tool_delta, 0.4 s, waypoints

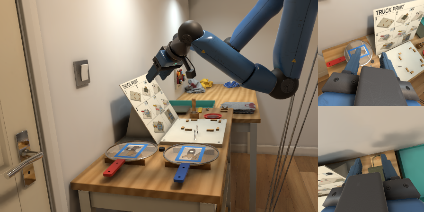R -14 191 1691, -57 80 19, 32 1 95, 52. L -17 130 1012, -50 62 60, 77 0 64, 52. Base. Camera 443, -1 23 97, 100 6 0

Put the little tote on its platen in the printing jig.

R527523521502501496500 L499500501500500500500 B500500500
